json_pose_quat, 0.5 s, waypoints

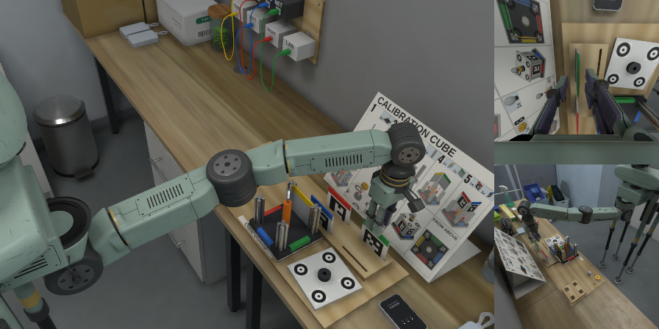R 895 -189 127, -1 0 -100, -100 -4 1, 30. Base. Camera 250 -649 985, 37 63 -68, 86 -50 1
{"arm": {"position": [0.895, -0.189, 0.127], "rotation": [0.002, 0.721, -0.693, -0.001], "gripper": 0.030}, "base": [0.000, 0.000, 0.000]}

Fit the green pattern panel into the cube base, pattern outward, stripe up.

{"arm": {"position": [0.895, -0.190, 0.095]}}
